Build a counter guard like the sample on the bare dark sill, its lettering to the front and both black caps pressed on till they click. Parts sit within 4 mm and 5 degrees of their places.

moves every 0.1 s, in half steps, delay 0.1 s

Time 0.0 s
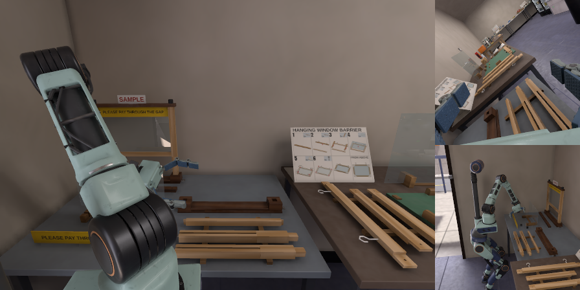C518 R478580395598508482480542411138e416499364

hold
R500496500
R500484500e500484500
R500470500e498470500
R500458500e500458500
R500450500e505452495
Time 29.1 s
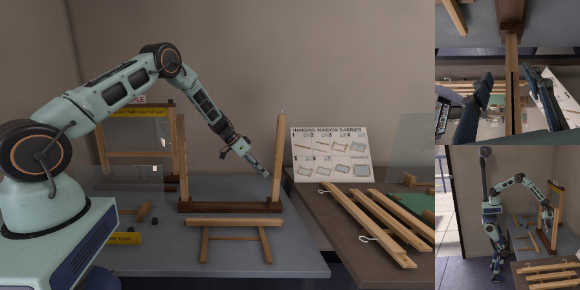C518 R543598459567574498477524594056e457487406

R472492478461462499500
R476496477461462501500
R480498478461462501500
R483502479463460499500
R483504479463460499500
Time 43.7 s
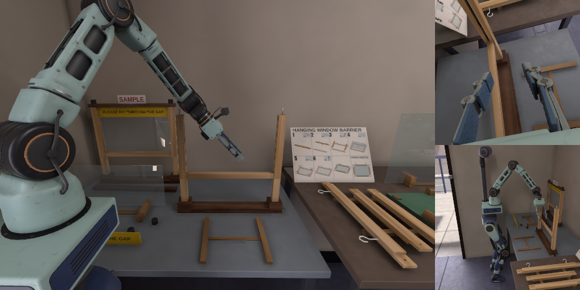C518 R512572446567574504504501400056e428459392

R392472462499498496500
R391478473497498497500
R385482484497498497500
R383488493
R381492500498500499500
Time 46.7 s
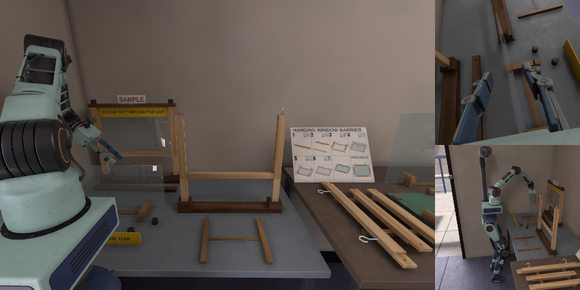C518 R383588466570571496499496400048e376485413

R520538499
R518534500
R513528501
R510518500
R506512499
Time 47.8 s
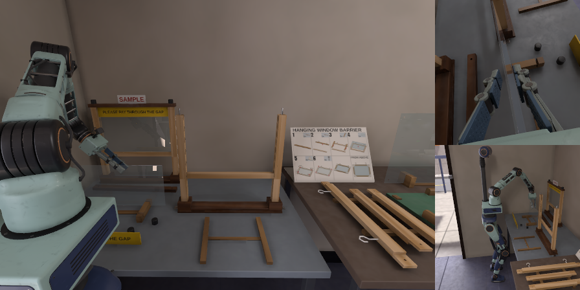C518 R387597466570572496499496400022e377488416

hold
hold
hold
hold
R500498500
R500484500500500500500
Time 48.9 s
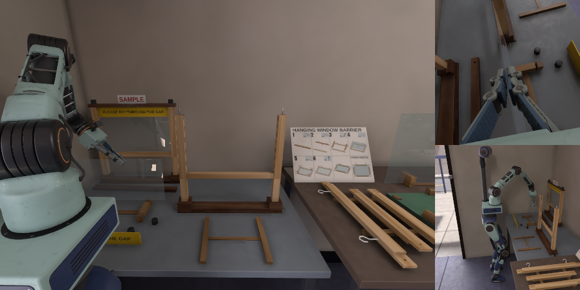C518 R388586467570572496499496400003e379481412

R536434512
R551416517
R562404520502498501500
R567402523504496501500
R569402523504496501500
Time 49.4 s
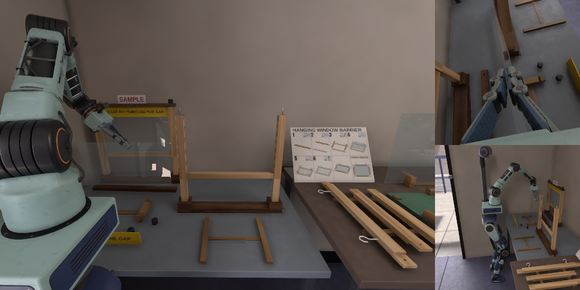C518 R400566471569572498500497400003e389469405

R571402522504496501500
R573402522
R573402522504498499500
R573404524504498499500
R575404521504496501500
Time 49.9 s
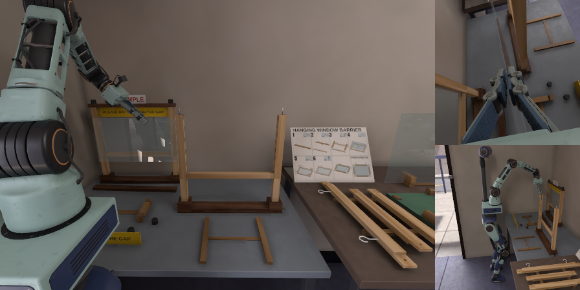C518 R419540478568573502503500400003e399460396

R576406519
R578406518
R580408516502498500500
R581410514
R586408508504500499500
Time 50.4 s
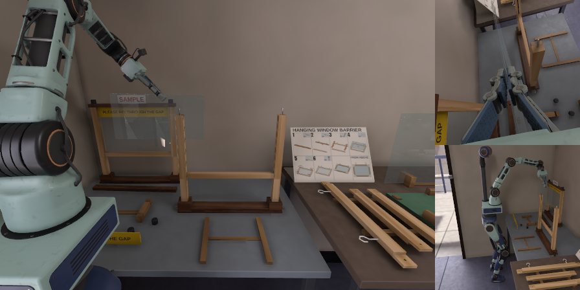C518 R440515483567574505506502400003e406457392

R586414506
R591418503
R594422498501502496500
R598426489
R598432481500502498500
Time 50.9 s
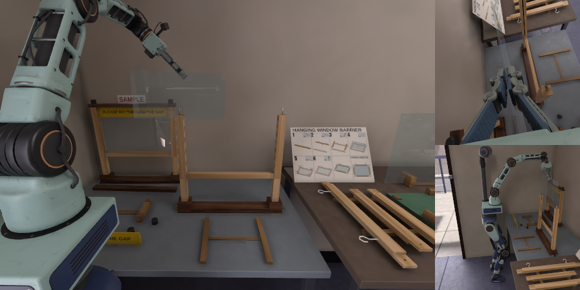C518 R465493484568574506505503400003e414458394

R604440471500504498500
R609450464499504496500
R609460456499504494500
R603468451497504497500
R599478448498504499500
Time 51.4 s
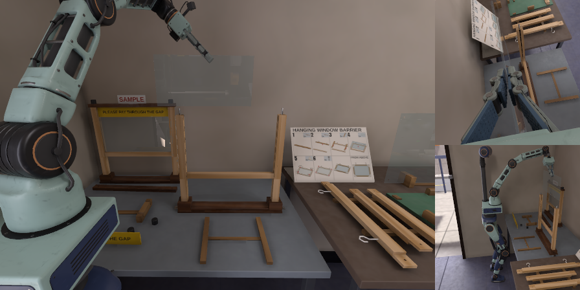C518 R494480475569572502502501400003e424459394

R589488450500504498500
R566496458499504496500
R542500469
R524506482
R516510488
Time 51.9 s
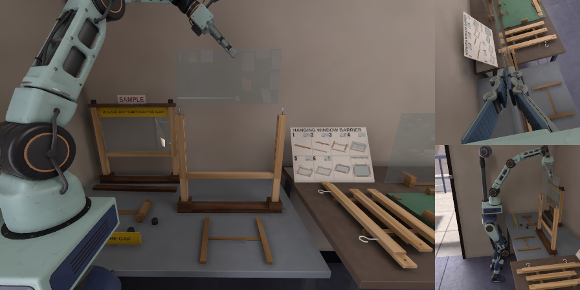C518 R513478465570571500500500400003e429457389

R509508494
hold
R498498499
hold
hold
R500502500500500502500
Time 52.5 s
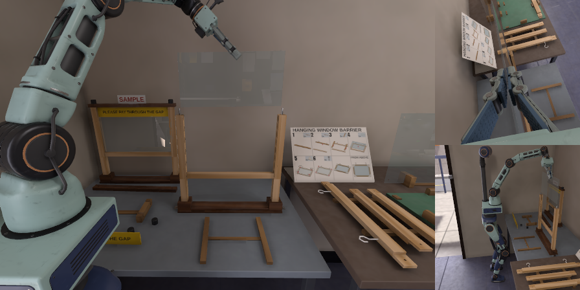C518 R515480463570571500499500400003e429457388

R500506498501502504500
R501508498
R502508500499500502500
R502508500
R502510500500500502500
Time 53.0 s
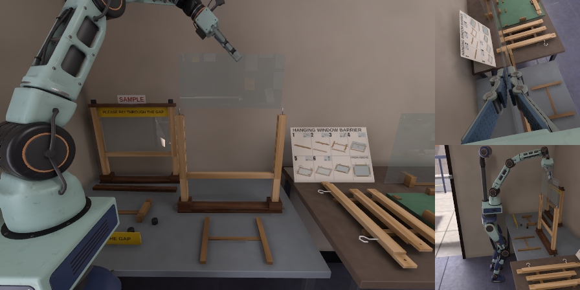C518 R515482463569573499499500400003e430457389

R501510498
R500508498500500502500
R500508498501500504500
R502510500
R502510500
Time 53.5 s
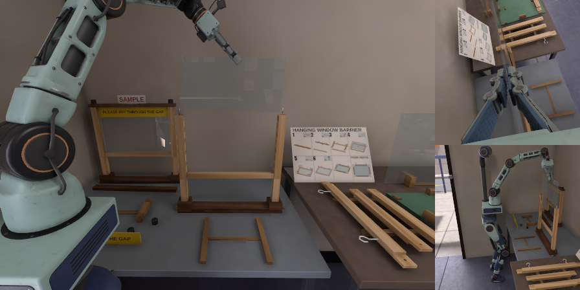C518 R516485463567574500499501400003e431457388

R498508500
R498506499
R498506499
R502506500
R504506499
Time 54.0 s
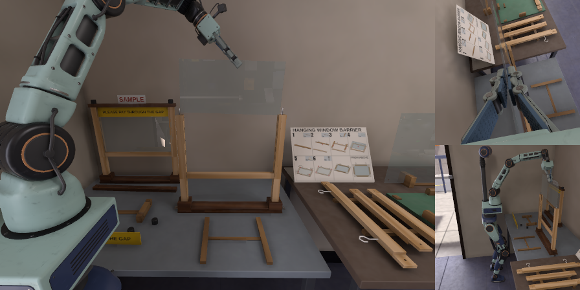C518 R516488463567574500499501400003e430457387

R504508499
R501510498
R498510499
R496508499
R494506499500500500500
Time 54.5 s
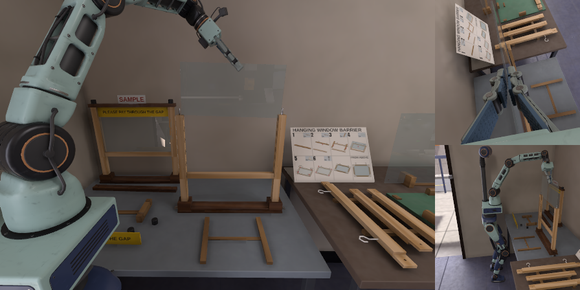C518 R517491463567574500499501400003e430456387

R492506500500500498500
R494504499
hold
hold
hold
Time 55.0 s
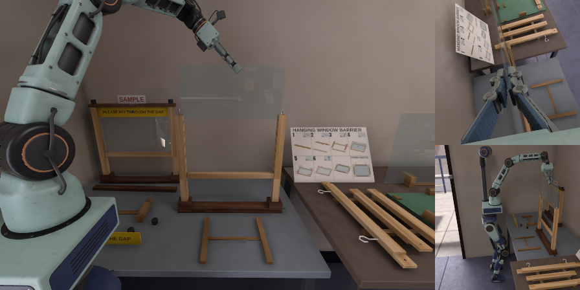C518 R516492463568573499499500400003e429456386

hold
R496520501500500498500
R494544499499500496500
R494566499
R496576499500500500500
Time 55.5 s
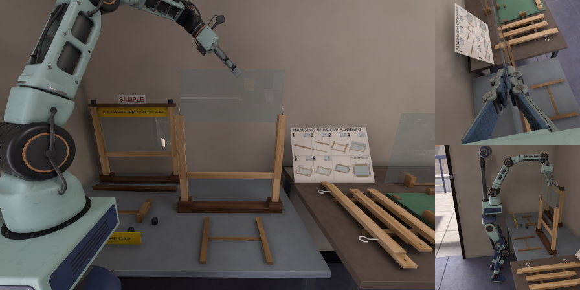C518 R515499463570571499499500400003e427455385

R500586498e506500499
R500586500
R500584498
R498584499
R498584499
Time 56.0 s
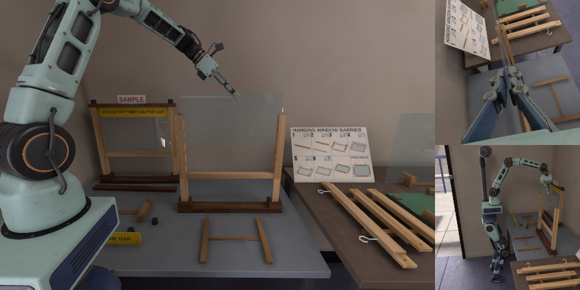C518 R515522463570571499498500400003e428456386

R498584499
R500584498
R498582500
R498574500
R498560500
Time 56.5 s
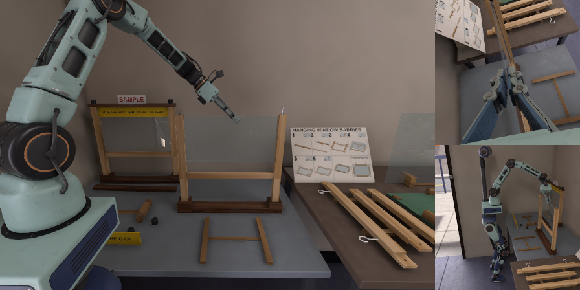C518 R515545463570571499498500400003e430460393

R500540498
R500522498
hold
hold
hold
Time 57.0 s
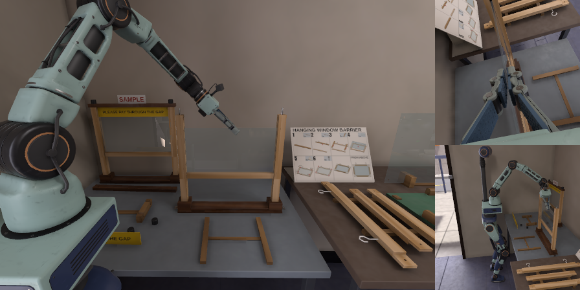C518 R515553463570572499498500400003e430461395

R500500500500500500540
R500500500500500500540
R500498500500500500540
R500496500500500500540
R500484498
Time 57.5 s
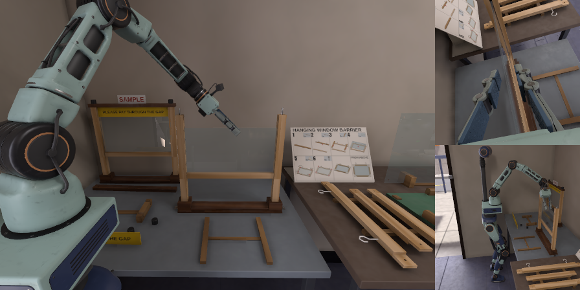C518 R515553463570572499498500400042e430461395

R498472499
R498462500
R496458499
R482462486
R464472471498500499500
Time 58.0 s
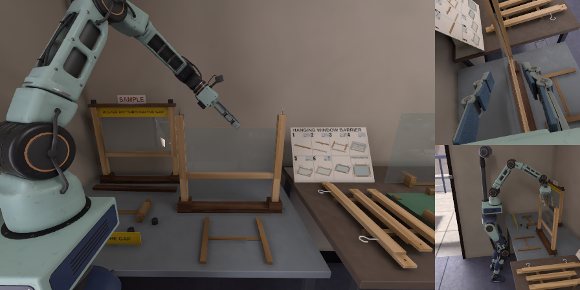C518 R513544462570572499498500400055e428458390

R438480457496500499500
R417486446
R403496439496500501500
R398506436
R395520441496502501500
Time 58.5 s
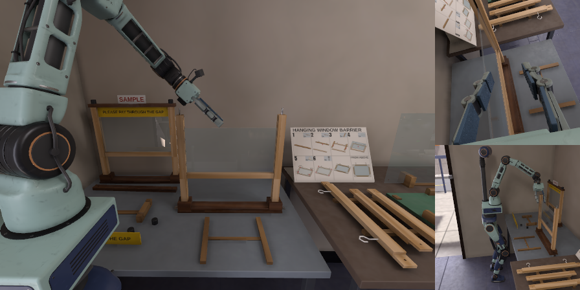C518 R492541447570571498499498400055e418449375

R394530445
R394542453496502501500
R398550459497502503500
R401560464
R404566467
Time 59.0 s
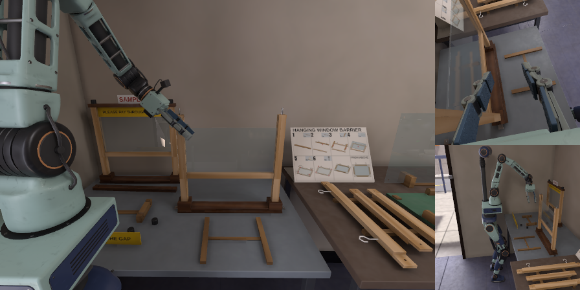C518 R464552434570571496498496400055e411446369

R405572471499502504500
R408576475
R410580474499500504500
R412582474499500504500
R415582473501500506500
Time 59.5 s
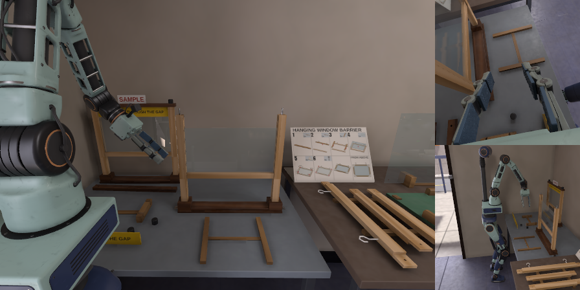C518 R439573426569573495498496400055e405450380

R417584472
R419586470501500506500
R422586467503502505500
R425586462503502505500
R427588462503500505500e450554557
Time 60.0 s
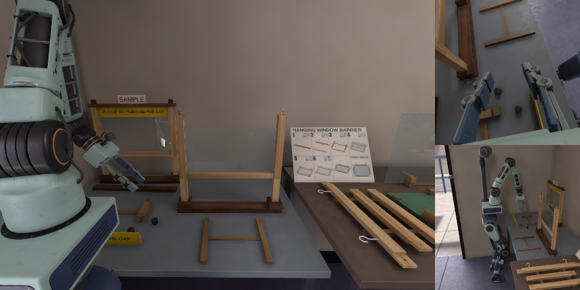C518 R418596417567574496497498400055e393461396

R433592460503500505500
R441592459501500506500
R456586463501500506500
R475576471
R492558483
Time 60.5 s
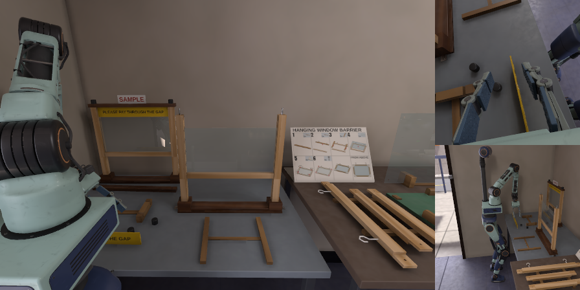C518 R405619407565576498497500400055e376479409

R502538491
R503520497
hold
hold
hold
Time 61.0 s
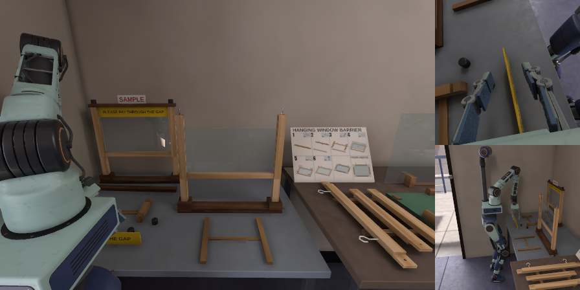C518 R405624406564576498497500400055e374484411

R506514501500500500469
R513530501
R515540501
R516542500500500502500
R515536501
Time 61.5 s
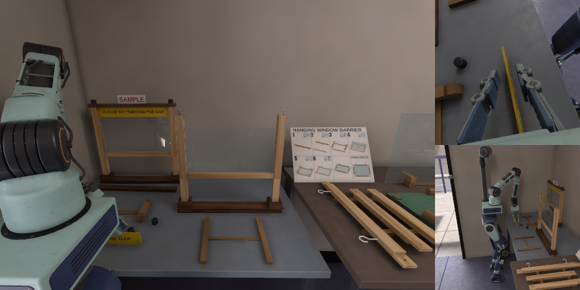C518 R408632406564577498497500400024e371491415

R511528502
R506520501
R506514499
hold
R500502500
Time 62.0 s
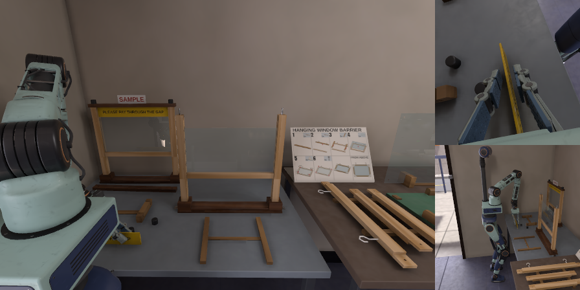C518 R410637406564577498497500400024e370496417

hold
hold
R500500500500500500476
hold
hold
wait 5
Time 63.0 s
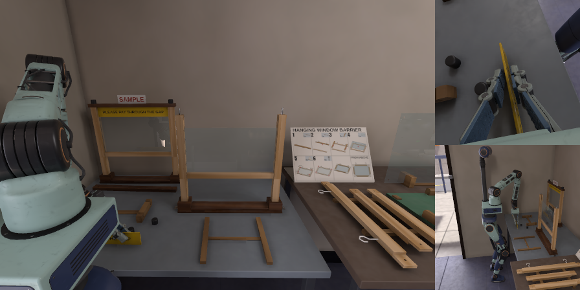C518 R410637406564577498497500400003e370496417

hold
hold
R500492500
R500476500
R500460500
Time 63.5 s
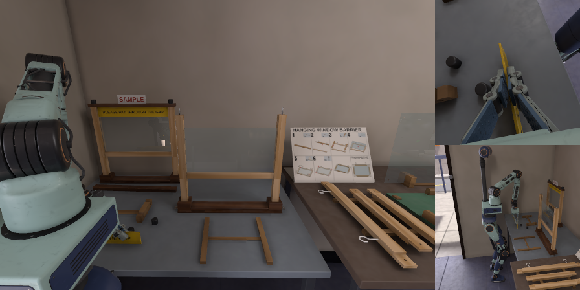C518 R410635406564577498497500400003e371494416

R502448500
R505444505498500499500
R513450509
R527448520495500497500
R545436534493498497500
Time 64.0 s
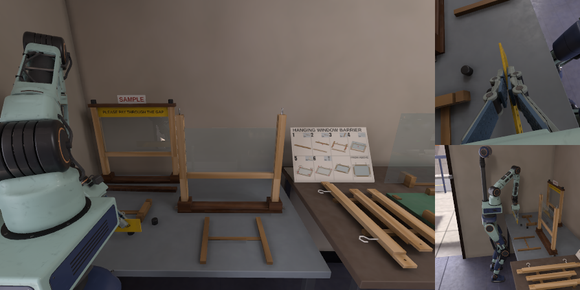C518 R413621408565576497497498400003e379480411

R560422545493498497500
R567416548495498497500
R571412549495498497500
R571414549495496497500
R573414548495496497500
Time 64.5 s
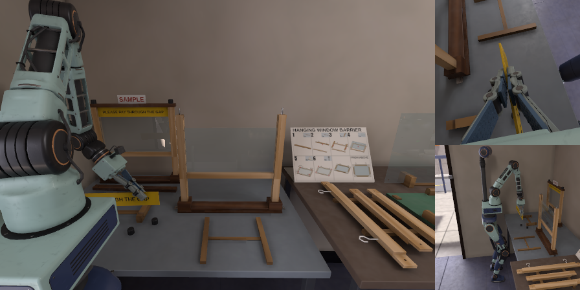C518 R431599421565576494500493400003e398463400

R573412546497498495500
R572412544497498495500
R572410544497498497500
R575410540495498497500
R576408535
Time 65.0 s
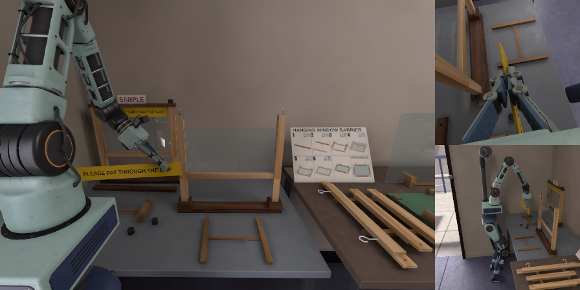C518 R450575434567574493501489401003e409453385

R575410529497498497500
R576406525497498497500
R577408521
R579406514498498499500
R582410509
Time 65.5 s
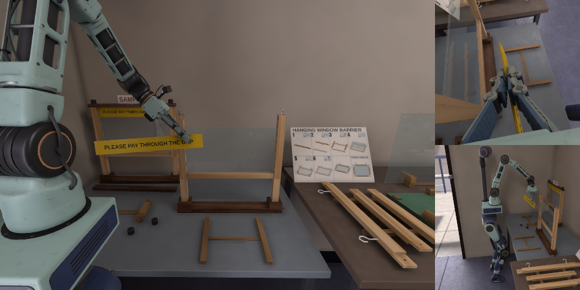C518 R471550440568573492503487401003e413448374

R585412504
R592416505
R596422508504500499500
R600430513504502501500
R602440521504502501500
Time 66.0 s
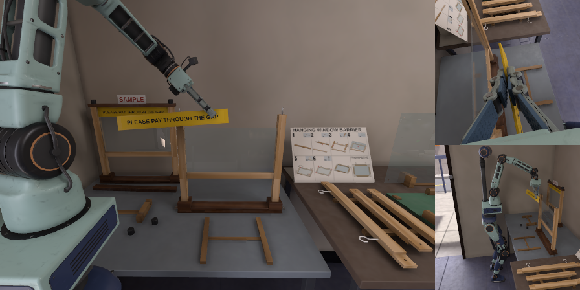C518 R496528443567574493503488401003e418447371

R605448528504502501500
R609454536506500501500
R610460540508500500500
R612468545508502500500
R606476547508502500500
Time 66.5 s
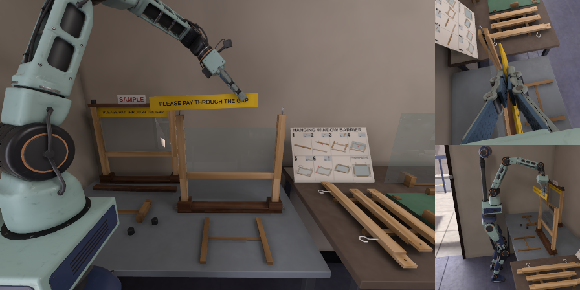C518 R526516453566575496501494400003e431455383

R596488547508502500500
R577496539506502501500
R556504530506500501500
R535512518506500501500
R519516512
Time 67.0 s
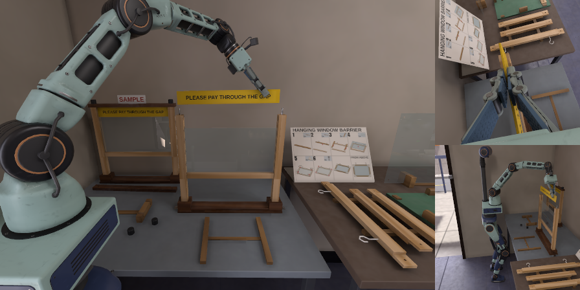C518 R545515462564576499500499400003e445467394

R510514508502500501500
R503508503
hold
hold
hold
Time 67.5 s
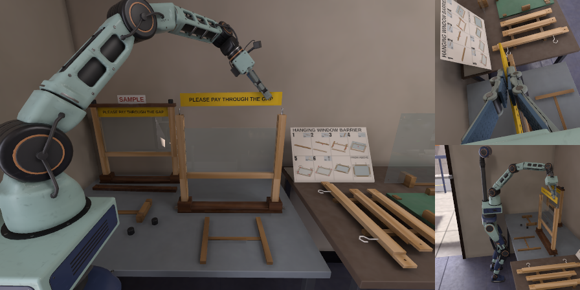C518 R546517463564577500500500400003e446468395

R500504500500500502500
R500508498503502503500
R500512498
R498512500500500502500
R498510500
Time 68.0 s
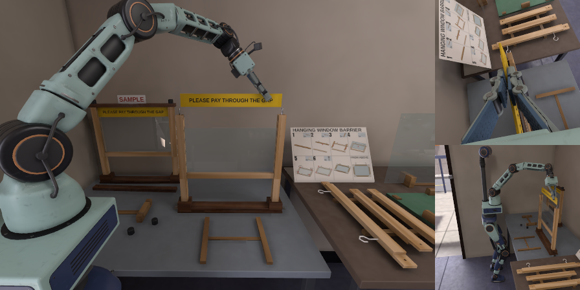C518 R546519463563578500499501400003e446468394

R500510500500500502500
R500510500
R500512500501500504500
R500512500
R500512498
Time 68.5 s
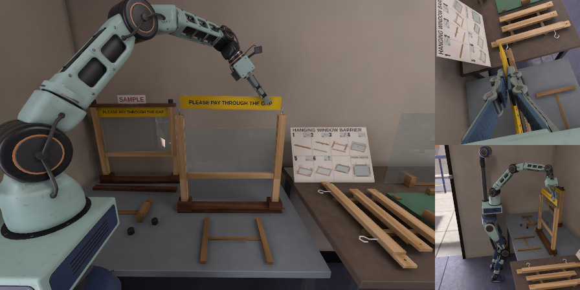C518 R546522463562579501499502400003e447469394

R500512498
R500510500499500502500
R500510500
R500510500500500502500
R500510498
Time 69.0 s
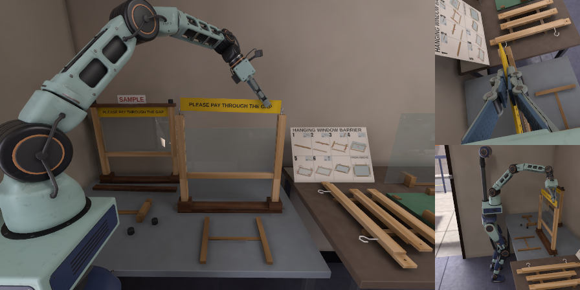C518 R546525463561579500499501400003e447469395

R500508500
R502508500
R504510499
R504510499
R504510499
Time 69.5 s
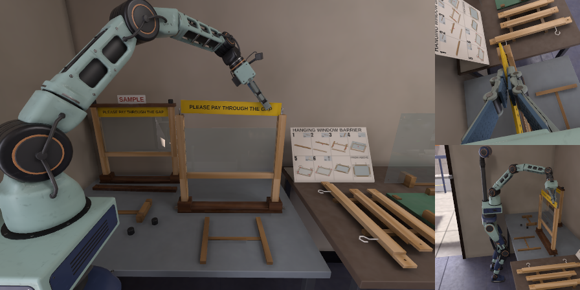C518 R546528463561579500499501400003e448469395

R502510500
R500510500
R496510501500500498500
R496508501
R496506499
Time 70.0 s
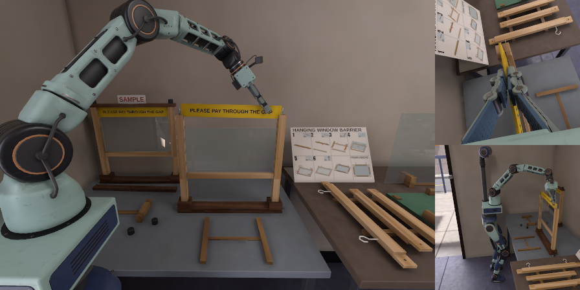C518 R546531463562579500499501400003e447469395

hold
hold
R500502502500500500500
R499518502500500498500
R498534500499498496500
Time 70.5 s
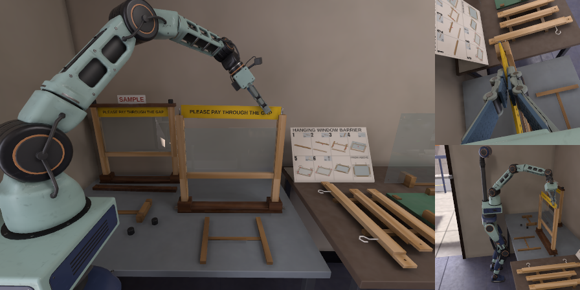C518 R546532463562578500499501400003e447469395

R498536499
R498530499
R500522500500500500500
R500514500
R500508500
